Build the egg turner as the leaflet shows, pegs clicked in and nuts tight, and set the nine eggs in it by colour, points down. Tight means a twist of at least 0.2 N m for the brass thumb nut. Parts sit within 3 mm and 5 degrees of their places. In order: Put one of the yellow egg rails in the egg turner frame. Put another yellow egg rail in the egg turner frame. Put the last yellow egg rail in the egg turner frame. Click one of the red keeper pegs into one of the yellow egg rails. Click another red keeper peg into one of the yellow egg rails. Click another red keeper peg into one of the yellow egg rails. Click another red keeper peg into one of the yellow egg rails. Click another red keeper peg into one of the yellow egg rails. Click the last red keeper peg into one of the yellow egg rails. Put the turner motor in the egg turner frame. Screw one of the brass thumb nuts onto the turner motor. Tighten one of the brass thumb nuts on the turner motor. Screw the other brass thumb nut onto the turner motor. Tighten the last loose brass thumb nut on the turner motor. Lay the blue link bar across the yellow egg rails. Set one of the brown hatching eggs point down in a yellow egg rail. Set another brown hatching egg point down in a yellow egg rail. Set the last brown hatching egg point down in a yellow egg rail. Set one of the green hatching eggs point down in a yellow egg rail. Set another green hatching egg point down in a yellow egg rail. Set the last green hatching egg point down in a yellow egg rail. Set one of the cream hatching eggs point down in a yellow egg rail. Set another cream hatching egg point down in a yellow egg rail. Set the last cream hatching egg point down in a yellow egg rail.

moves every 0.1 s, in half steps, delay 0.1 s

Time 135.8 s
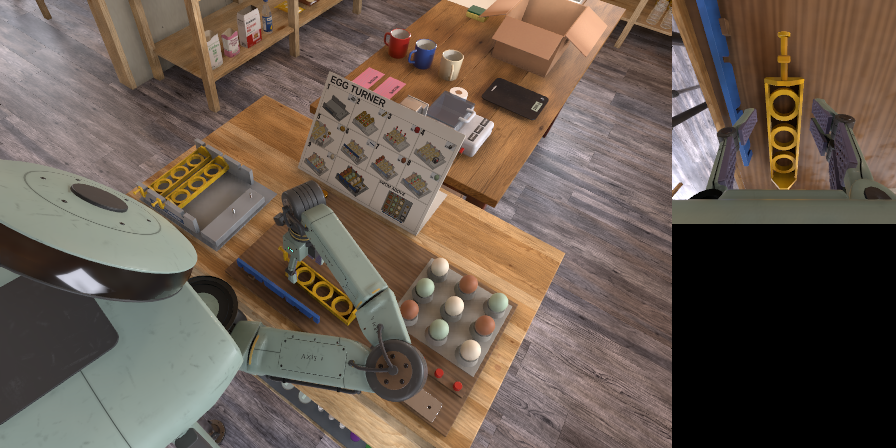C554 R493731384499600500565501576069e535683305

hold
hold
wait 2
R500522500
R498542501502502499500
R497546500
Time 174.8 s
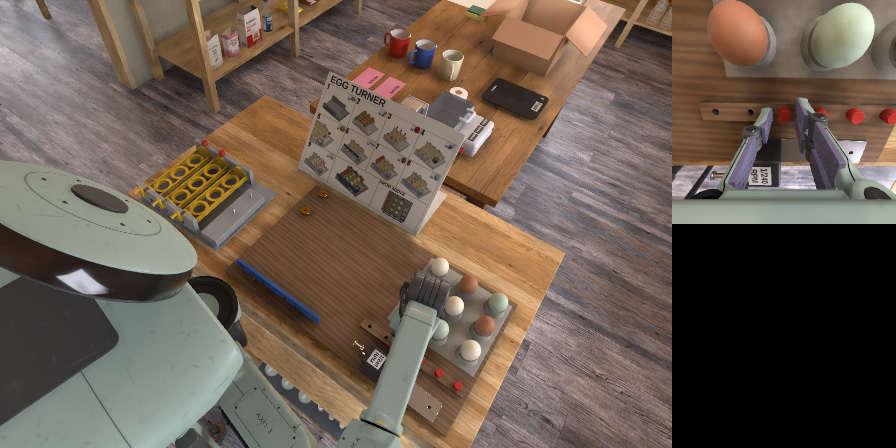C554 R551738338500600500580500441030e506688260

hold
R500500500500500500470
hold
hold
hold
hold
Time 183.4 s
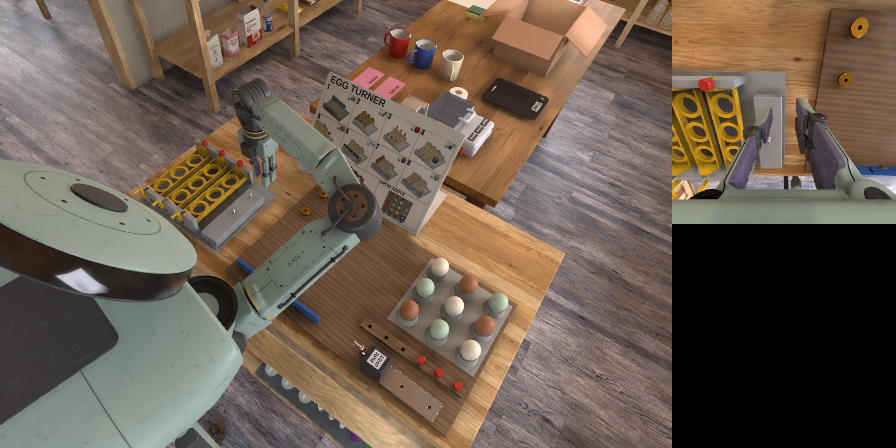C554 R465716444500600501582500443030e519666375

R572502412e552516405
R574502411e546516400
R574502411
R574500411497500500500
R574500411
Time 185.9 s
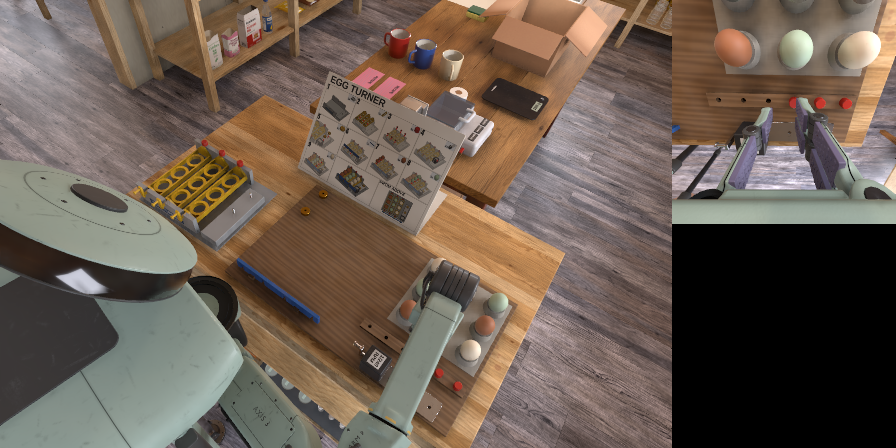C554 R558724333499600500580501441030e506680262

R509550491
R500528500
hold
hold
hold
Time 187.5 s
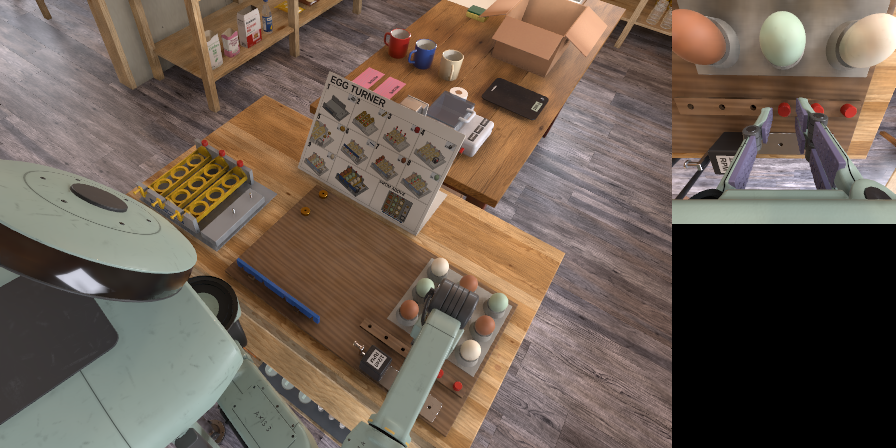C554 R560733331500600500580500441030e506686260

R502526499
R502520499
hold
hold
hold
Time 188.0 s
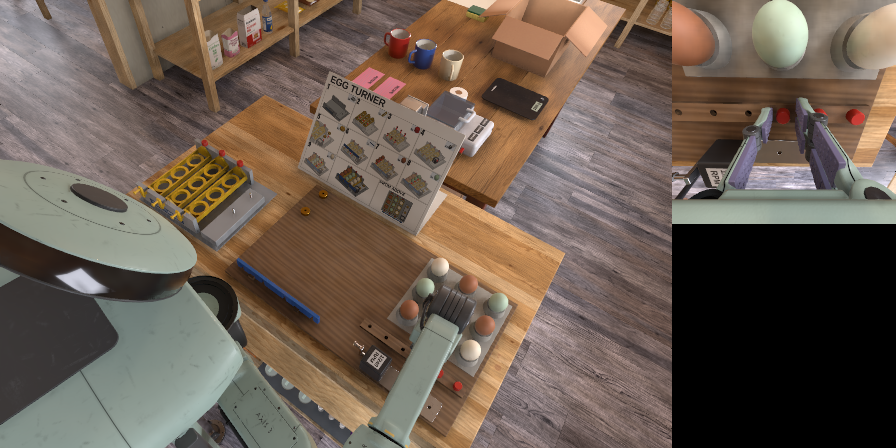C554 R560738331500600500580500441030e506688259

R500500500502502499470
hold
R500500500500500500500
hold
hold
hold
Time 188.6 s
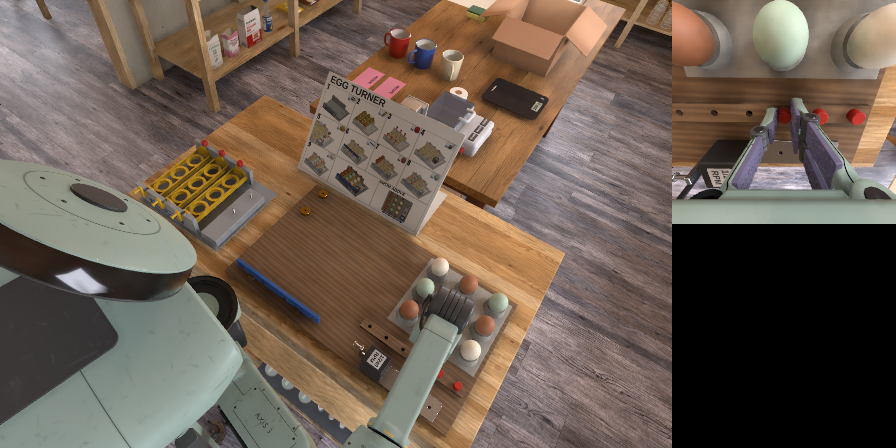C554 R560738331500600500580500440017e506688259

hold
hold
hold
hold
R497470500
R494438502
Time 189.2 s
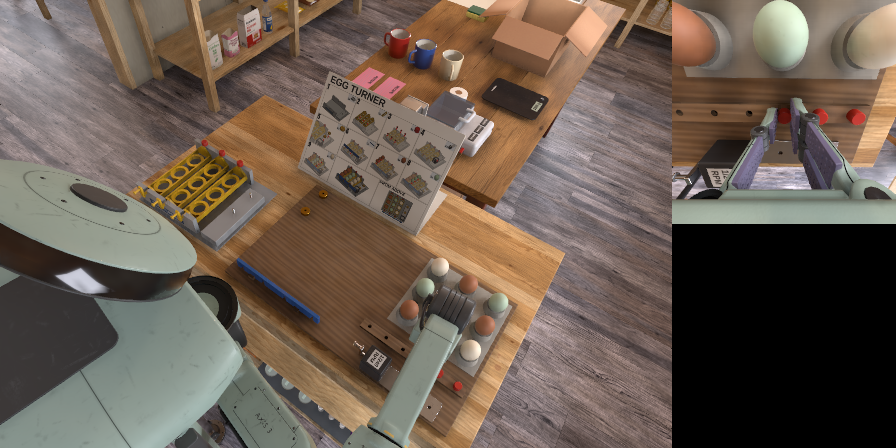C554 R560738331500600501580500440016e506688259

R476414515
R454416531
R430432546
R416454554
R408476560
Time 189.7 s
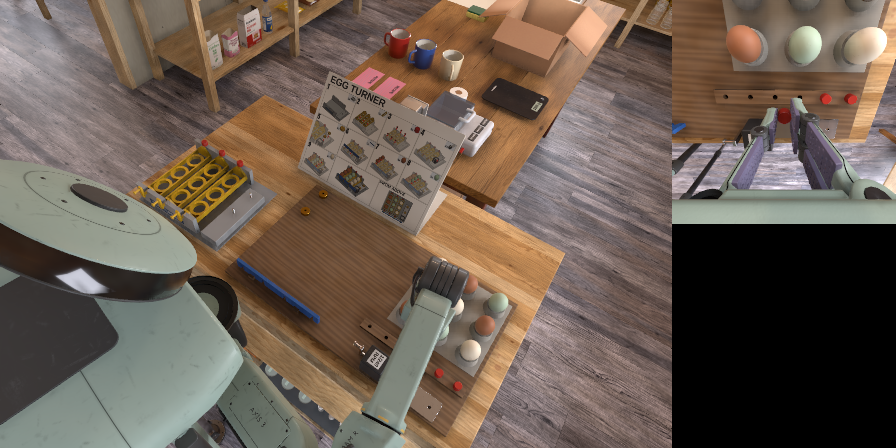C554 R552720336501600500580500440016e505678261

R404490562
R401496565
R403500564501498502500
R402502562
R402500562
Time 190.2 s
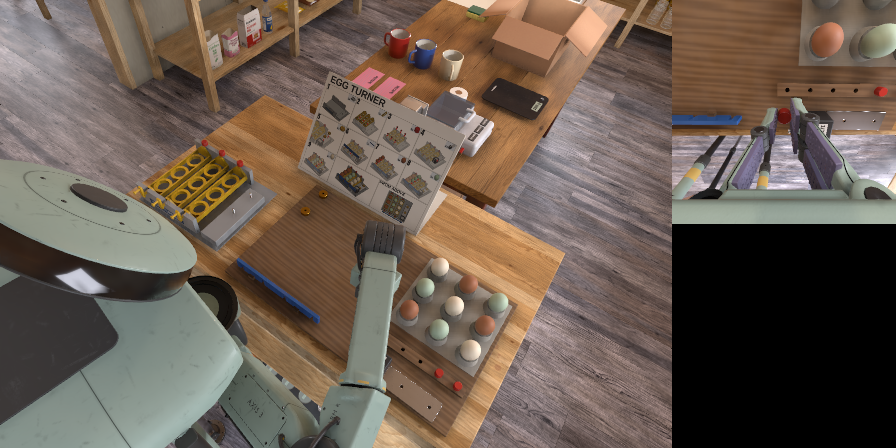C554 R527716352501600500580499440016e506670265

R401500565e543488553
R401502565e556496563
R403502564e562500578
R401500565e566500593
R401500565e573510613
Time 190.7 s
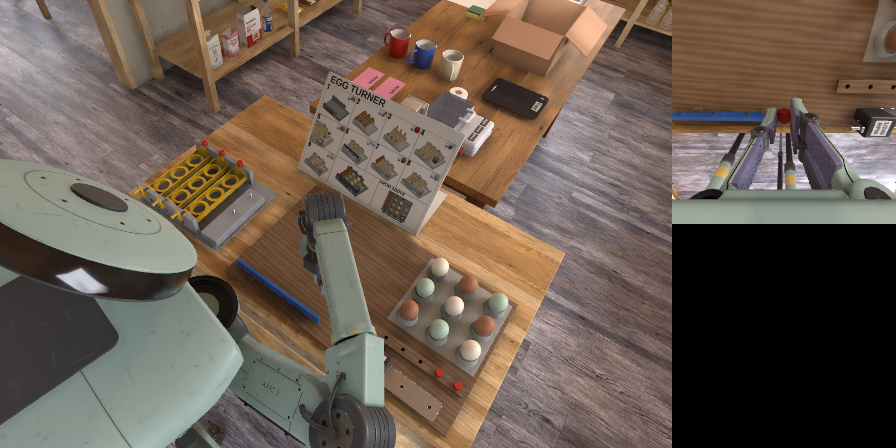C554 R502716368501600500581499441016e516665280

R401502565e566504628
R400502566501498502500e558504643
R398502564e545504656
R403500564e527502659
R403500564e515508665
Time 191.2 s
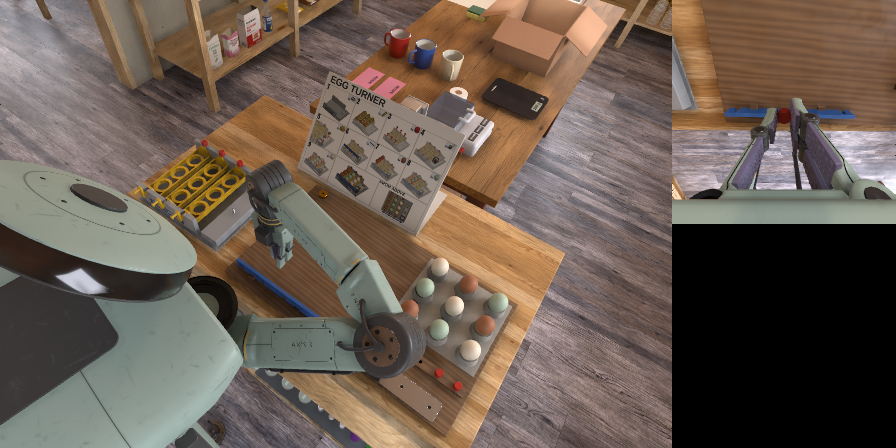C554 R476716385501600500581499441016e531665314

R401500565e496508667
R403502564e480510659
R401500565e466512656
R400500566e452508647
R401500565501498502500e440512635
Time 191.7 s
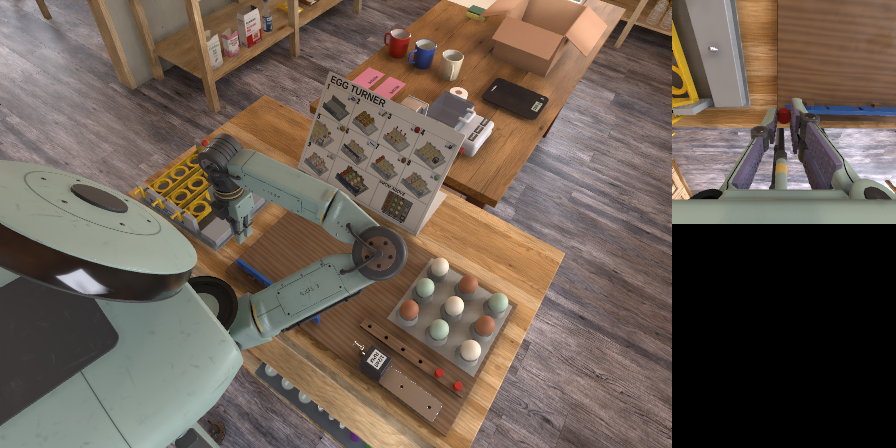C554 R451716401501600500581499441016e528666356

R400500563e433514626
R403502564e425502604
R401502565e419494592
R401500565e414514593
R401500565e412520587
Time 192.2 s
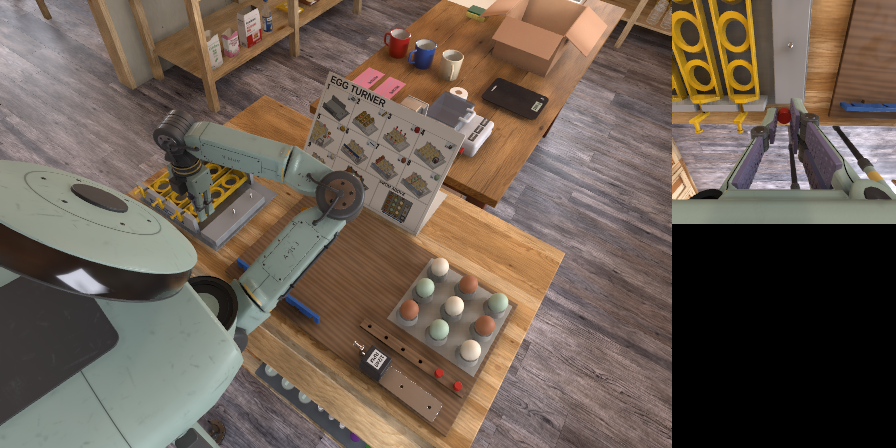C554 R426716417501600499582499442016e509666387

R403502564e409510572
R404502562
R401502565
R401506565
R412512559
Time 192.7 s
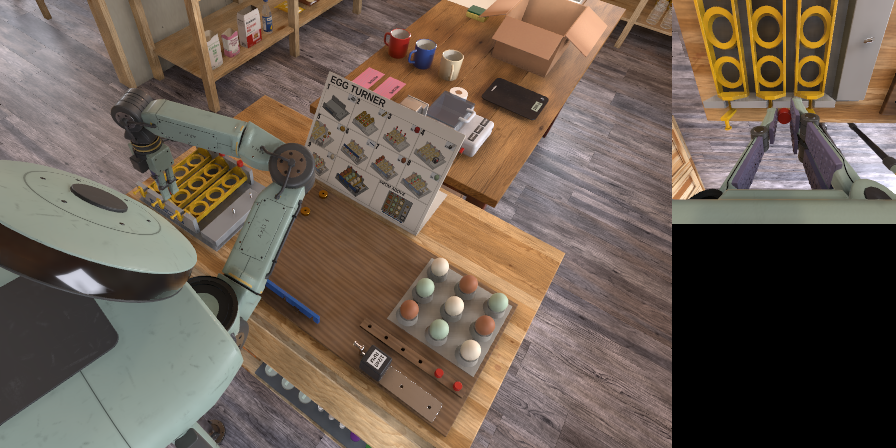C554 R400716433501600499582499442016e484668405

R425520553
R450530537
R473534520
R491524509
hold
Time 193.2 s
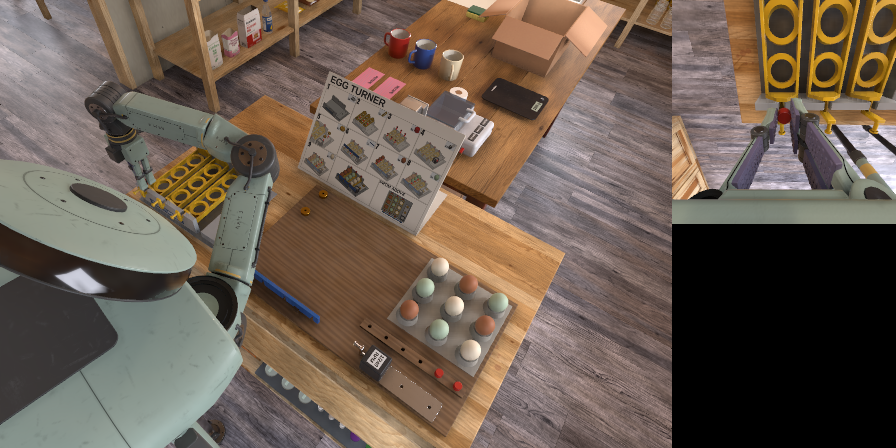C554 R383722444501600500582499442016e467671412

hold
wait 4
R500502500
R498504501
R498506501
R497508500
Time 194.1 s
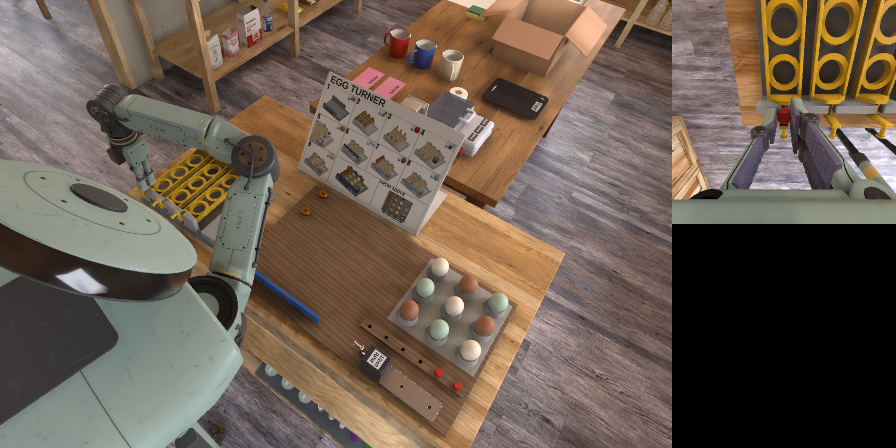C554 R383723444500600500582500442016e467672412

R499510498
R500510500
R500510500
R500512500
R500512500
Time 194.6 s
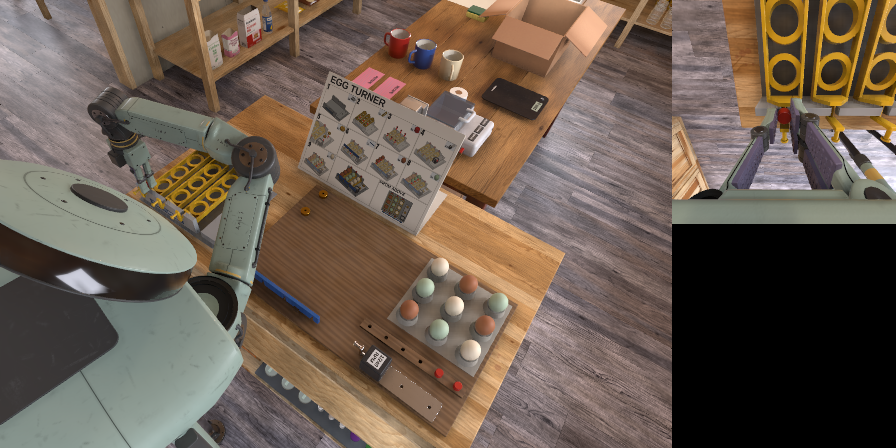C554 R383725444500600500582500442016e467673412

R500514500
R500518500
R500520500
R500516500
R500500500
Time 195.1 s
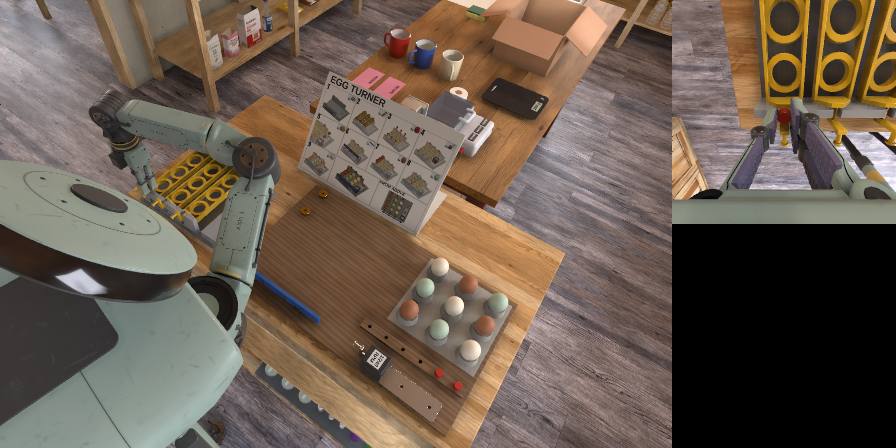C554 R383727444500600501582500442016e467673413

hold
hold
hold
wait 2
R500500500500498500514
R498500501500498500511
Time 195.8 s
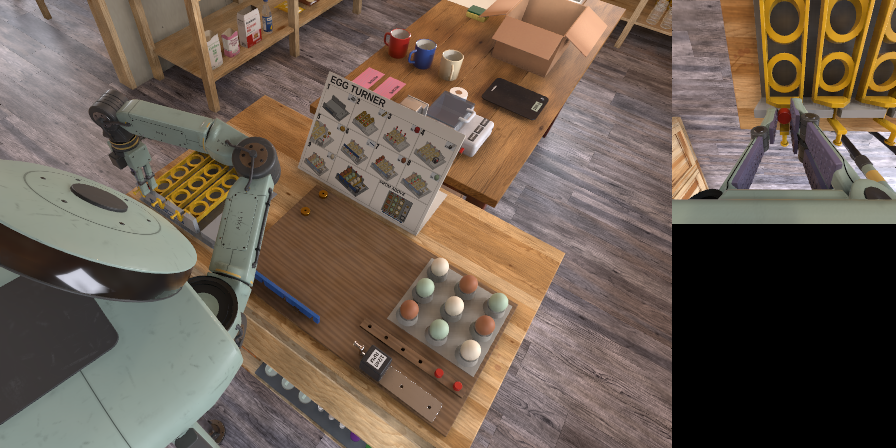C554 R383727444500600500582500442016e467673412

hold
R500500500
hold
hold
R500488500
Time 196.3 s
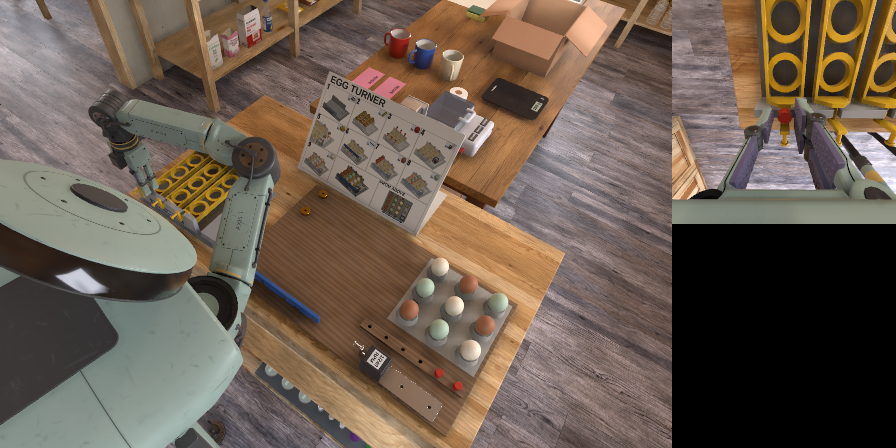C554 R383727444500600500582500443027e467673413

R500470500
R517456490
R548454467
R578462450500502500503
R592478440
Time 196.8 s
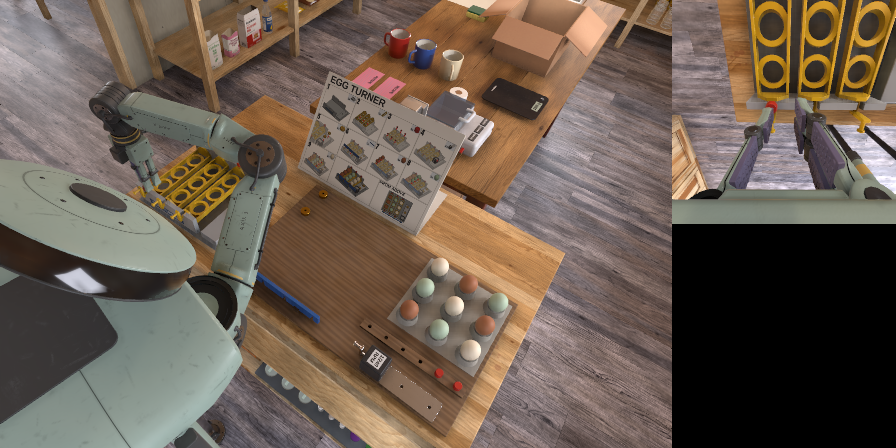C554 R389718440500600501582500443027e471669410

R597490439
R597496436e601504451
R599500435
R600502434
R600500437
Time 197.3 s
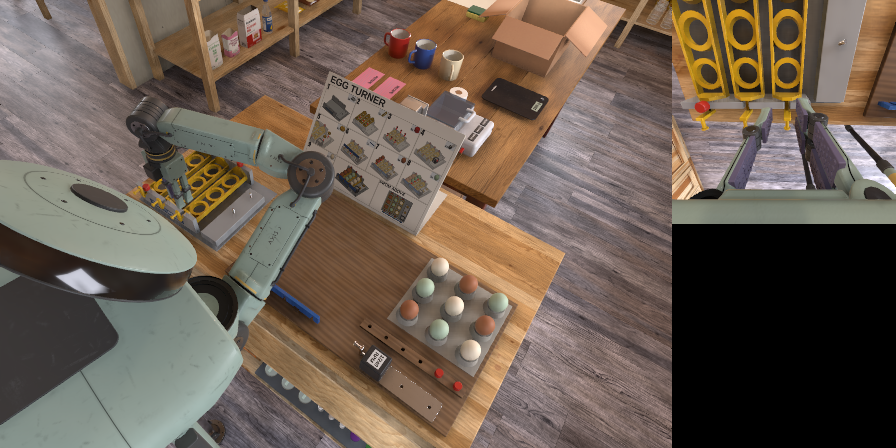C554 R414716424500600501582501442030e497667398

R597500436497500500500e588520428
R599502435e588528421
R599502435e583532414
R599500435e576532407
R600500437e572518385
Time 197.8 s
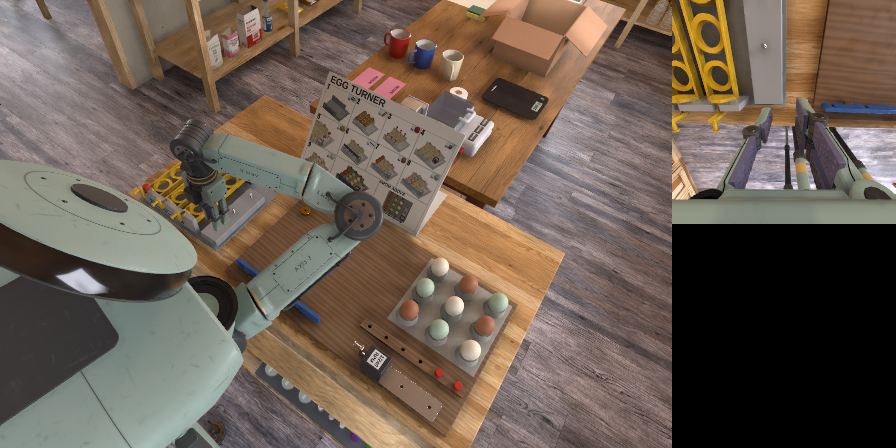C554 R440716408500600501582501442030e520672377

R602500436e563510370
R597500436e552504358
R597500436e539506350
R597500436e522498337
R599500435e504492326
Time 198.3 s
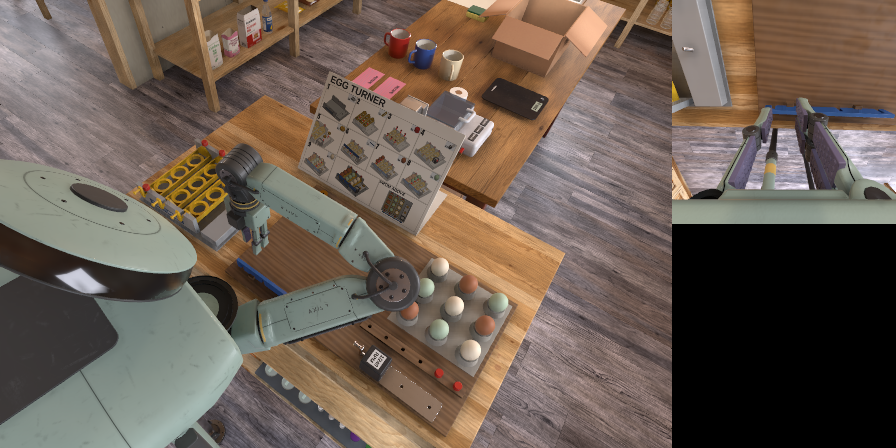C554 R465716391500600501582501442030e536676343

R600500434499502498500e490498327
R599500435e472498332
R597500436e459504346
R597500436e445498357
R602500436e435494367
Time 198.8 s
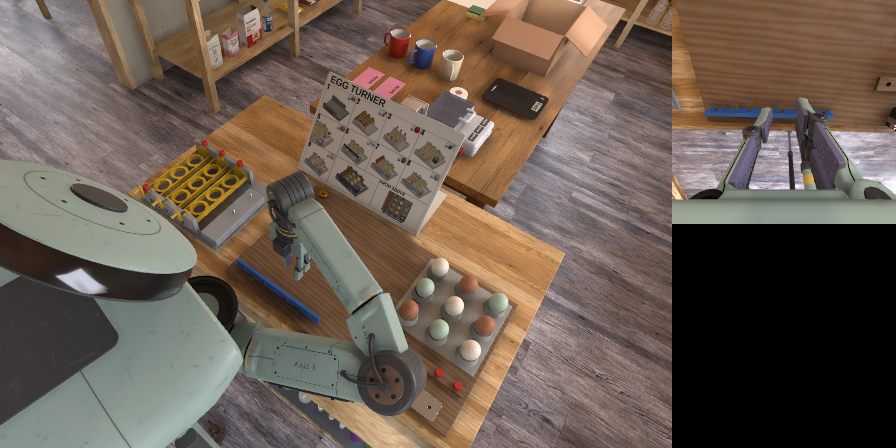C554 R491716375500600501581501441030e532676300

R598500438e431490389
R600500437e431494406
R599500435e432492421
R599500435e441496437
R598500438499502498500e447488452
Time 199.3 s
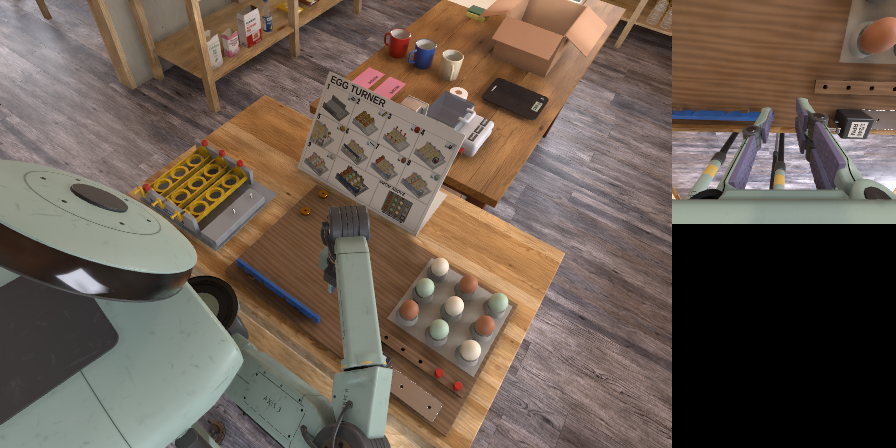C554 R516716358500600501581501441030e515676271

R598500438e460496465
R600500437e471504474
R600500437e473494480
R600502437e479488488
R598502438499500498500e492500493
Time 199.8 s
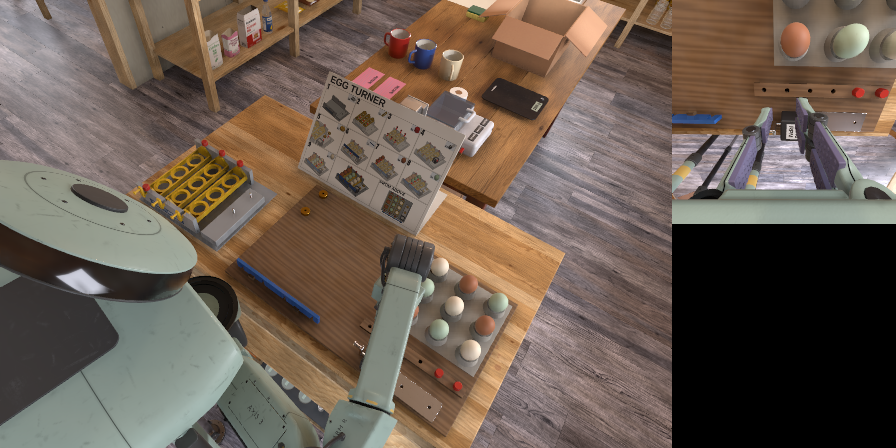C554 R542716342499600501580501441030e505675262

R598512438
R598524438
R586542445
R566560459
R544566475
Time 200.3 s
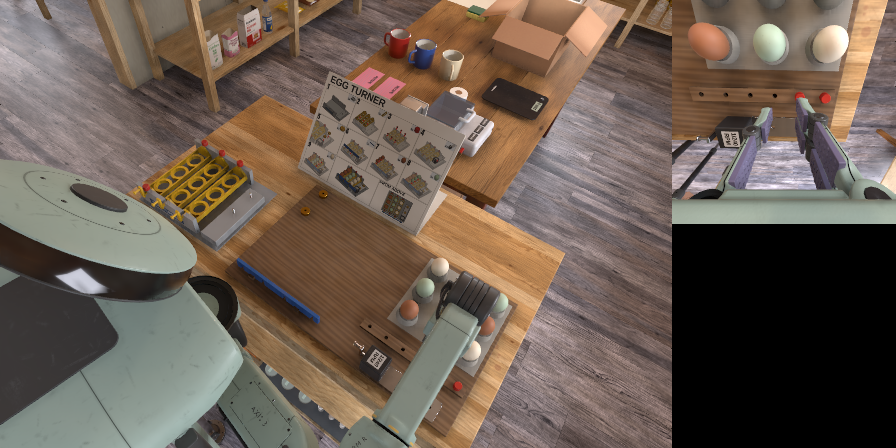C554 R565722326499600501581501441030e505679261

R523558491
R509540499
R501520502
hold
hold
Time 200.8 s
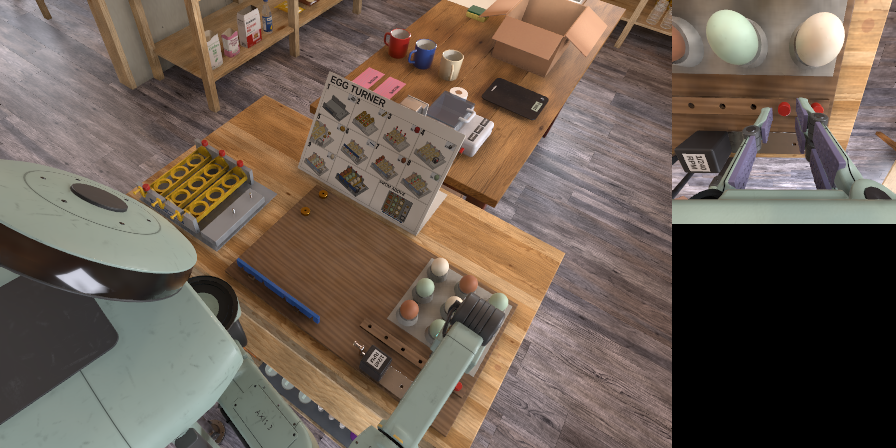C554 R569733324500600500581500441030e506686260

hold
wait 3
R500514500
R500526500500502500500
R499528498
R500520497
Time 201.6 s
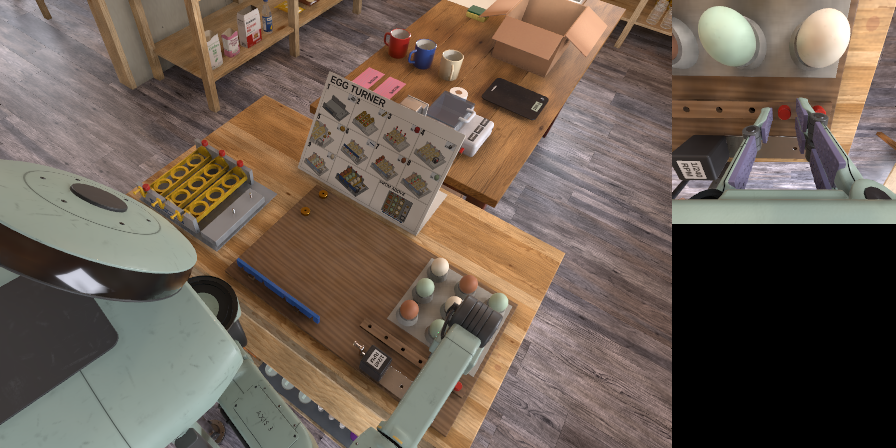C554 R569736324500600500580500440030e506687260

R500510497
R500504500
hold
R500500500500500500470
R500500500
hold
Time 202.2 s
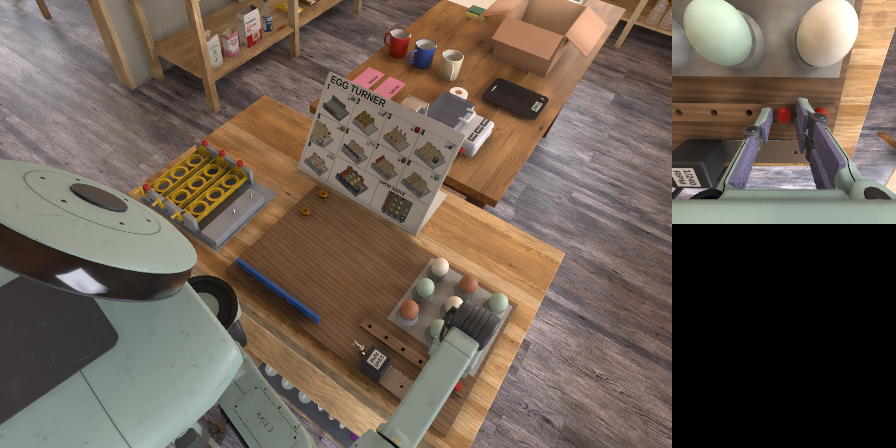C554 R569738324500600500580500440029e506688259

hold
hold
hold
hold
hold
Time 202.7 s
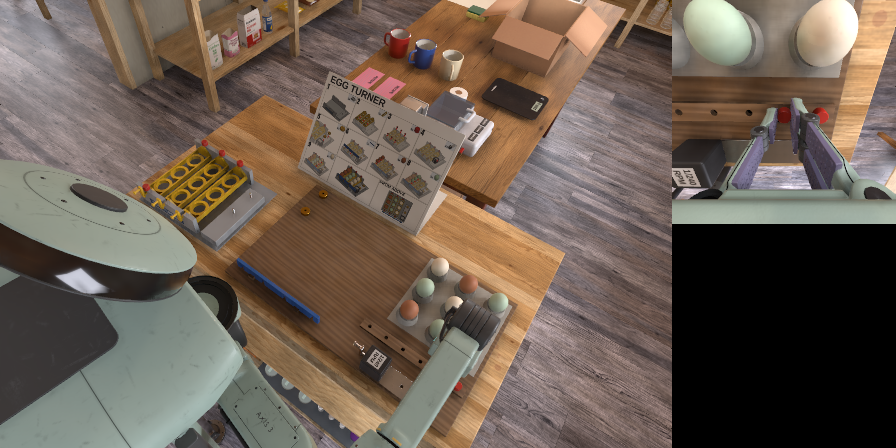C554 R569738324500600500580500440016e506688259

hold
hold
R498468501
R494436505
R473412517
R451414531
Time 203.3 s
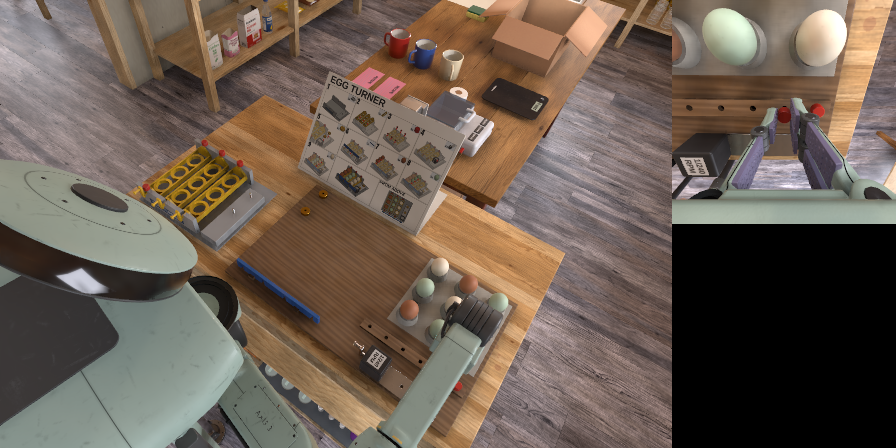C554 R569732324500600500580500440016e506685260

R427432546
R413456557
R403478564
R404490562
R400498566501498502500
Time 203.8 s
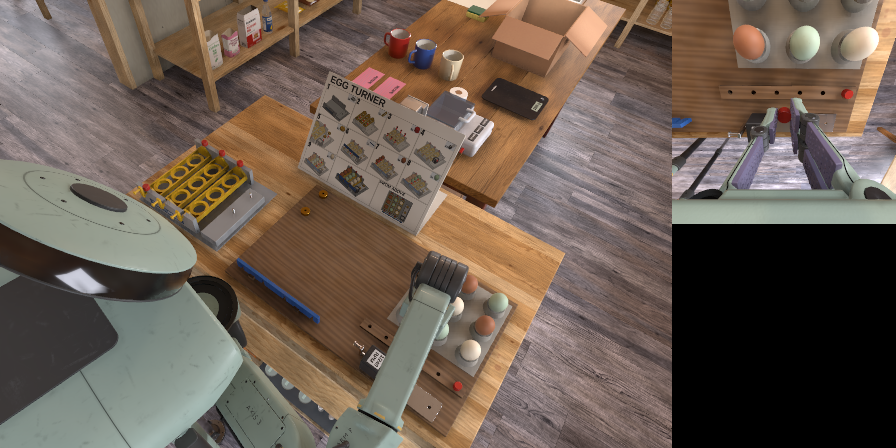C554 R550717336501600500580499440016e503675261

R400500563
R397502566
R400500566
R398500567
R400502566e543492545
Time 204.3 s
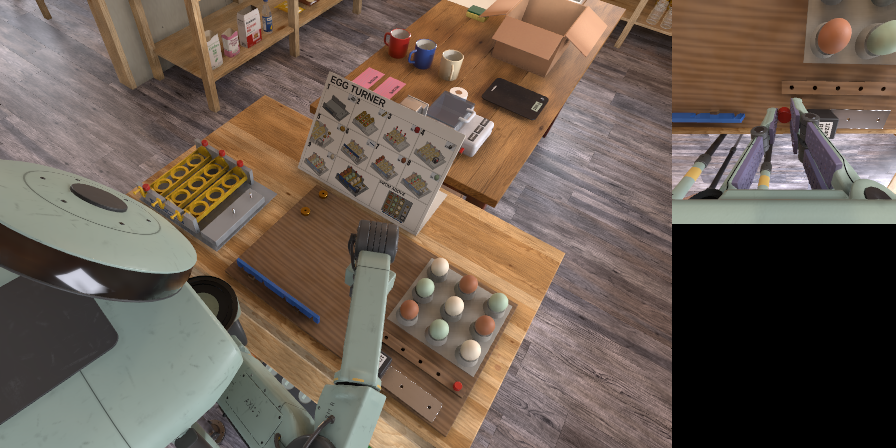C554 R524716352501600500581499441016e504668265

R400502566e556500556
R401502565502498503500e564504570
R400500566e567498588
R397500566e576508610
R400500566e568502624
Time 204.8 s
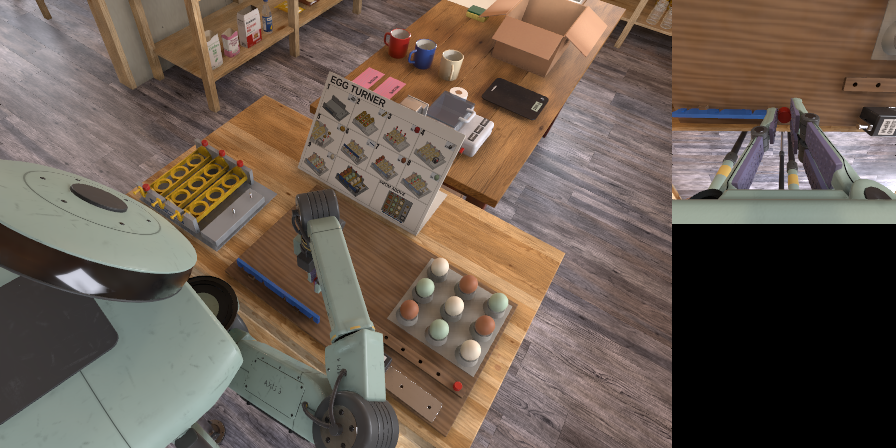C554 R498716369501600500581499441016e518665282

R400502566e561502641
R400500566e553506657
R398500567e541510671
R400502566e517502669
R397500566501498502500e500508676
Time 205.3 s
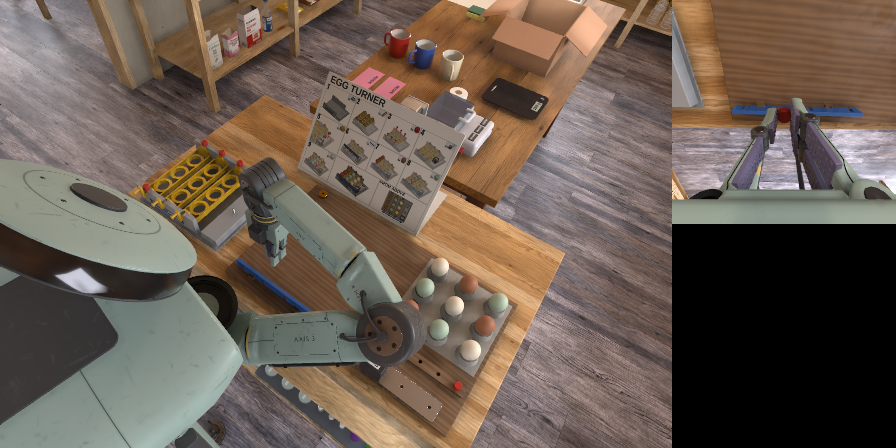C554 R473716386501600500581499441016e532665319

R400500566e482508669
R400500566e468510662
R400500566e454516657
R400500563e441512640
R400502566e429500624
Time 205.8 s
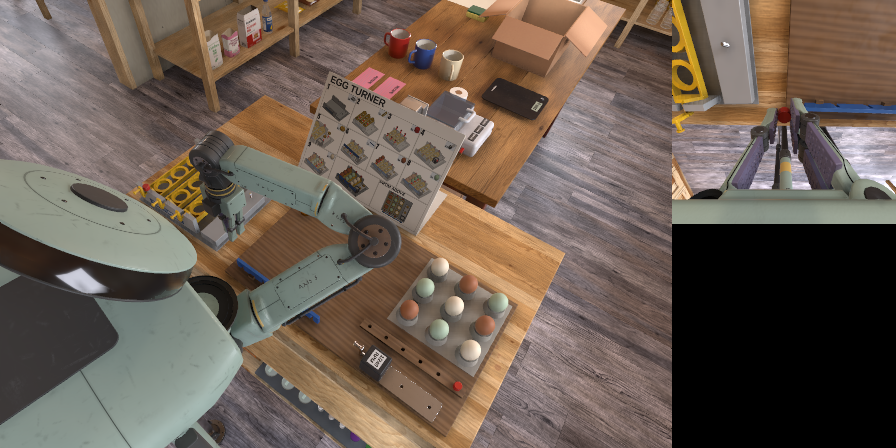C554 R446716403501600500581499442016e526666362

R398500567e420508618
R398500567e415510607
R401502565501498502500e412500587
R400504566e407490573
R400506566e407494566
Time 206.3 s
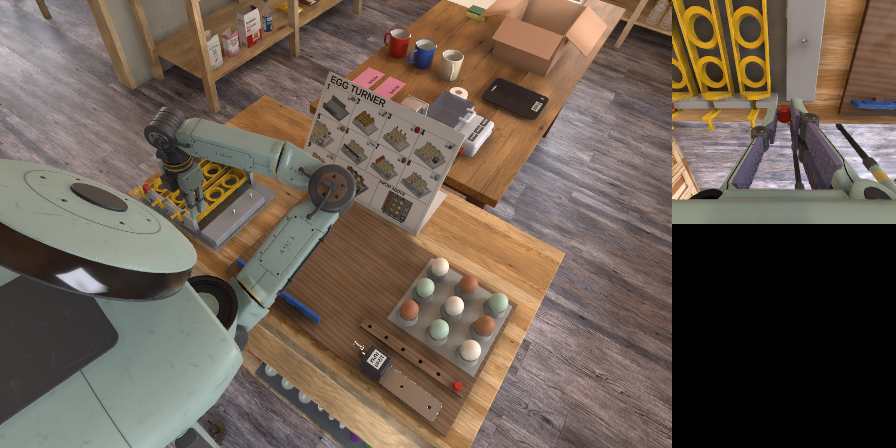C554 R420716419501600499582499442016e505667391

R409512562e411500555
R419518555e421506545
R444528539e448512531
R471534521e476514518
R493524510e496510508
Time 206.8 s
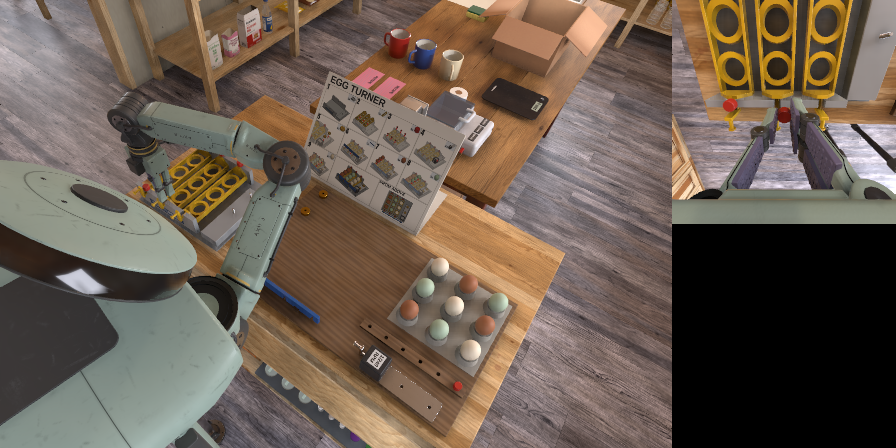C554 R398720433501600499582499443016e484668405

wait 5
R500500500
hold
hold
R500502500
R498504501
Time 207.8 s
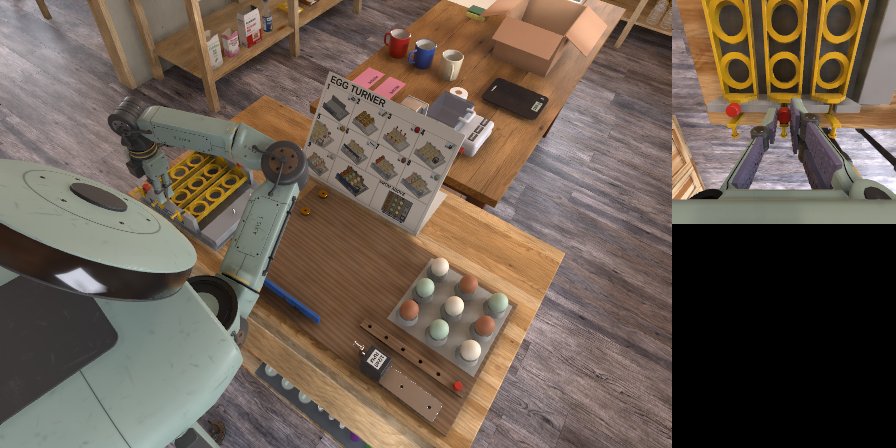C554 R397723434500600500582500443016e483669406

R498506501
R498508501
R500510500
R500510500
R500510500
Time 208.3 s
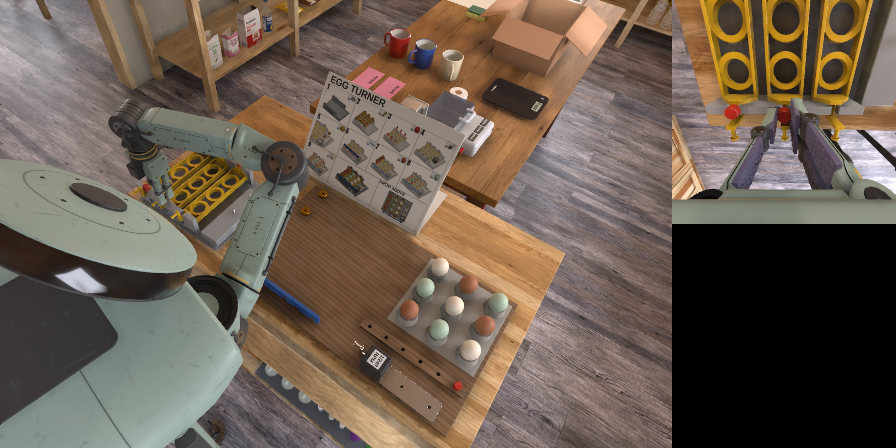C554 R397725434500600500582500443016e483670406

R500512500
R500512500
R500516500
R500518500
R500518500
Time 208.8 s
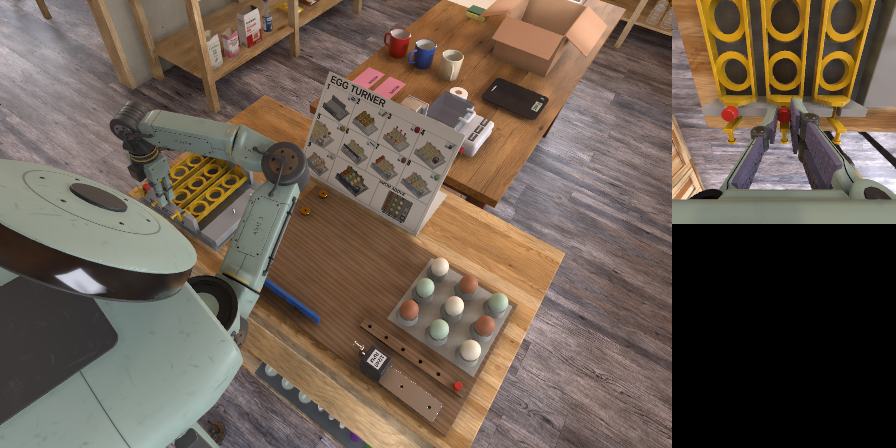C554 R397726434500600500582500443016e483670407

R500500500
R500498500
hold
hold
hold
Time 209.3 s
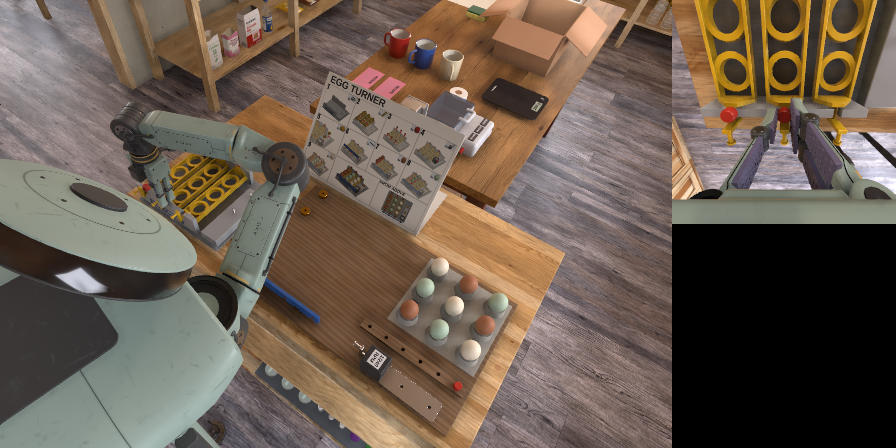C554 R397727434500600500582500443016e483670407

hold
R500498500500500500515
R500496500500500500511
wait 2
R500498500
R500482500
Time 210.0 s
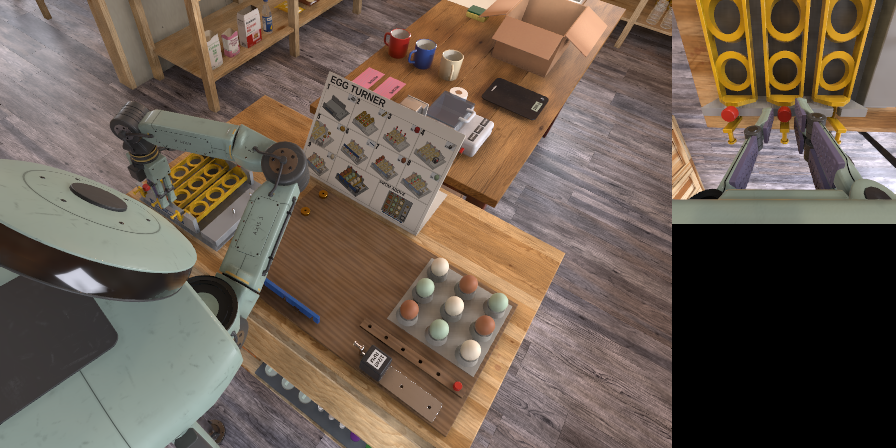C554 R397726434500600500582500443027e483670406

R505464496
R530452480
R560456461500500500503
R584470446
R592484440e587500443
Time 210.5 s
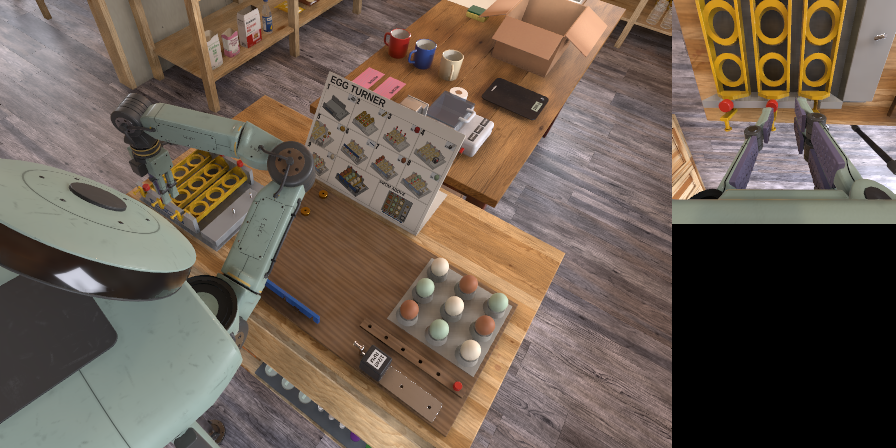C554 R403718430500600500582500443027e489666402

R594494439e589510439
R597500436e591514431
R596502437e586518427
R596502438499502498500e583522420
R596500437e577528416
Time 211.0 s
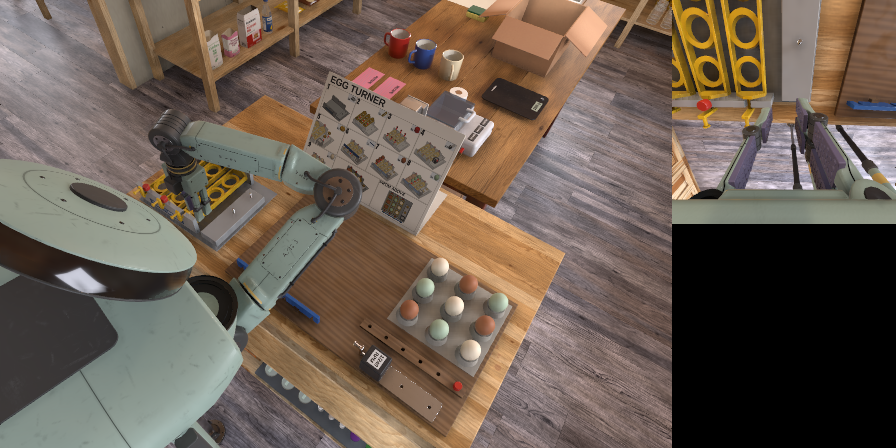C554 R428716414499600501582501443030e513668385

R597500439e573534410
R597500439e566532400
R597502436e559514375
R596502437e550512365
R596500438e536502350
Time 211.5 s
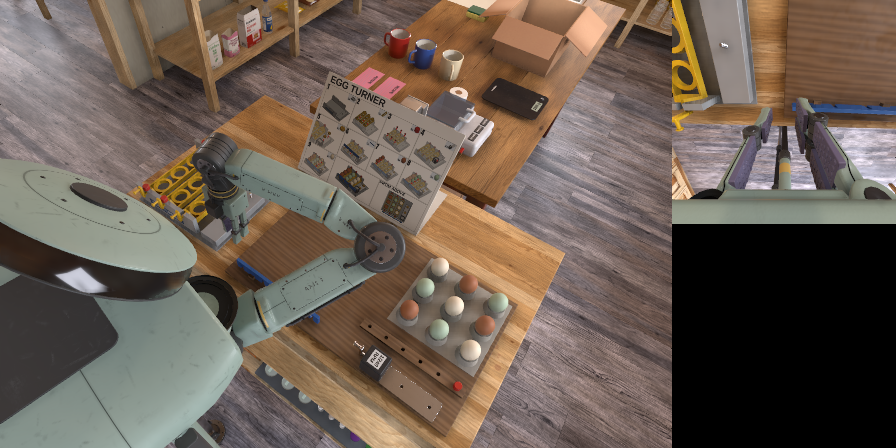C554 R453716398500600501582501442030e532675358

R596500437e521494336
R596500438e505494330
R596500437497502500500e486494332
R596500437e473502338
R596500437e458500345
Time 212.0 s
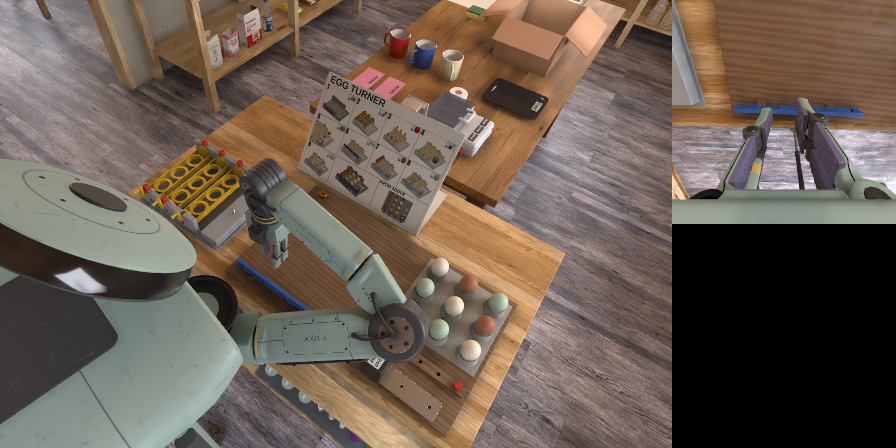C554 R477716382500600501581501442030e536676316

R597500436e445498354
R596500437e437494373
R597500436e427488383
R594500439e433494408
R594500439e436496423
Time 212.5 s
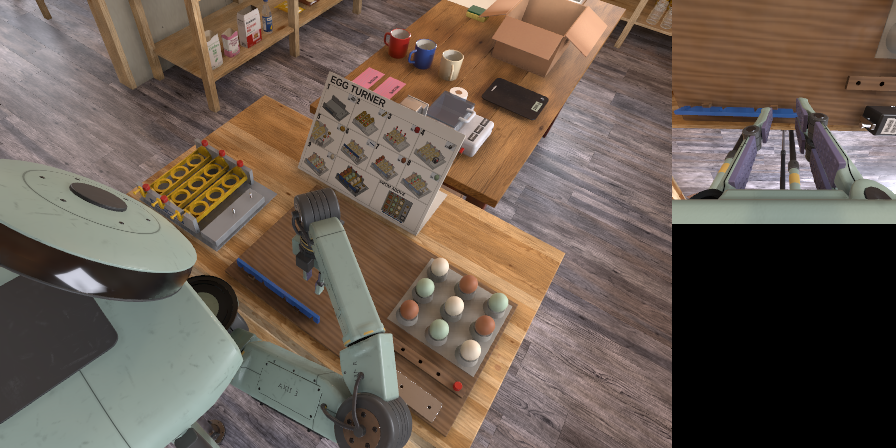C554 R502716366499600501581501441030e521676280

R598500438e443500435
R598500438499502498500e445490449
R595500440e454490461
R598500438e468504469
R596500437e473498477
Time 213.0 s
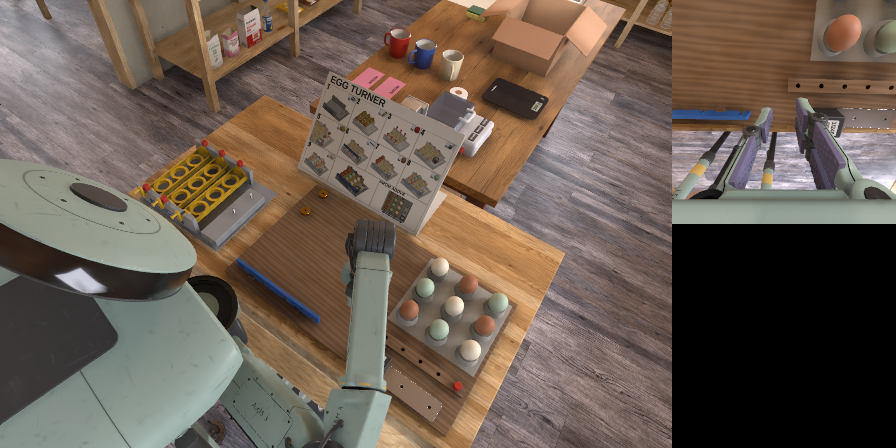C554 R527716350499600500581501441030e507675264

R598500438e474486484
R597500439e486492491
R595500440
R595504440
R597508439500502497500
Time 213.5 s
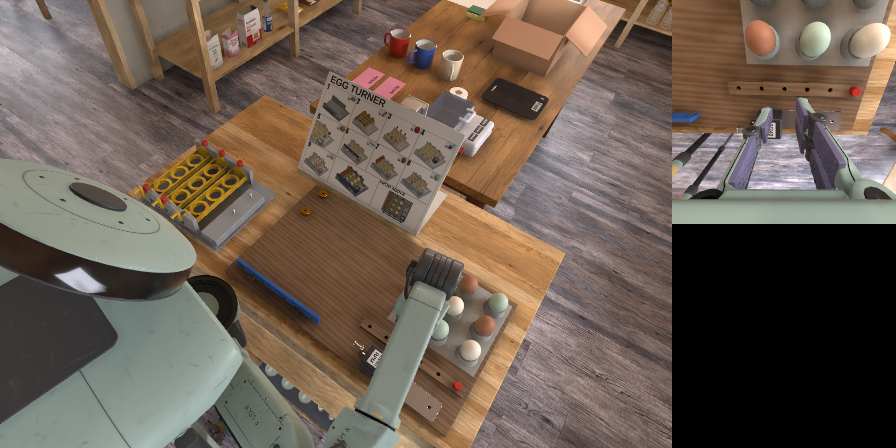C554 R552716334499600500581501441030e503675260

R593520441
R589532445
R574552456
R555564470
R531562485
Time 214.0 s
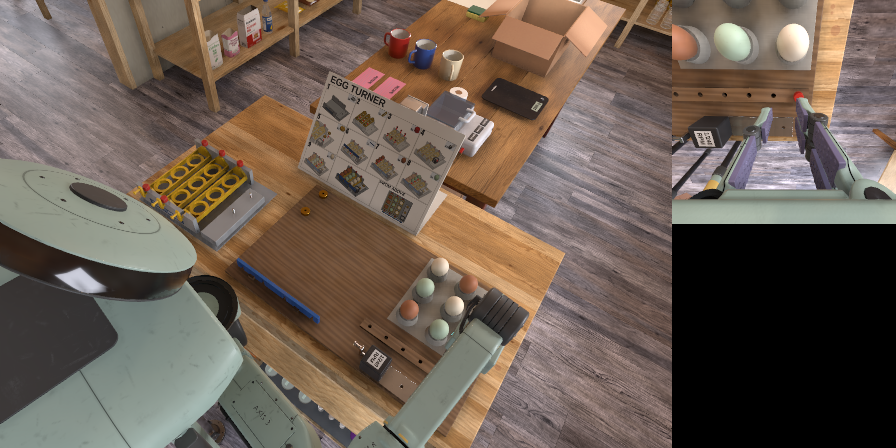C554 R574722319499600501580501440030e507681262

R512550496
R502528503499500498500
hold
hold
hold
